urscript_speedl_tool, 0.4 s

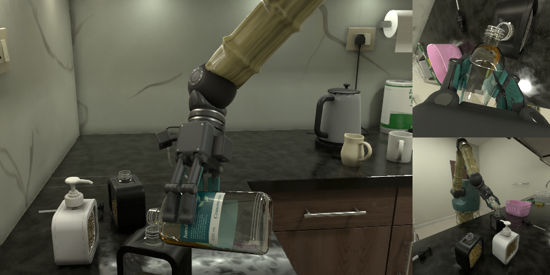R -23 290 582, -15 80 -58, 48 57 66, 53. Camera 455, 0 27 96, 100 0 0

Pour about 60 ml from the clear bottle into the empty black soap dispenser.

speedl(in_tool([-0.003, 0.004, 0.004, -0.01, 0.09, -0.07]), a=5)
rq_move(156)
